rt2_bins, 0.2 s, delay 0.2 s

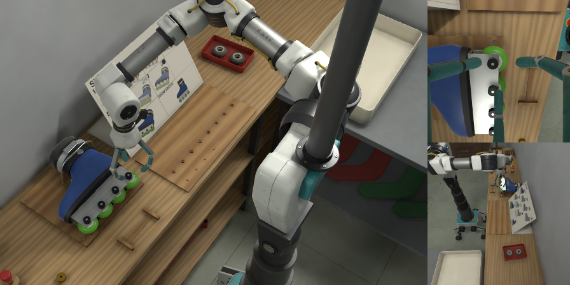R 485 27 138, 0 0 -100, -87 49 0, 60, tips 0 -36 199, 31 18 199, -31 18 199. Base. Camera -178 689 1487, 30 -52 -80, -84 -55 4

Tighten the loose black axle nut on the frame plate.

0 108 128 156 128 128 128 168 128 128 128 128 128 128 128 128 128 128 128 128
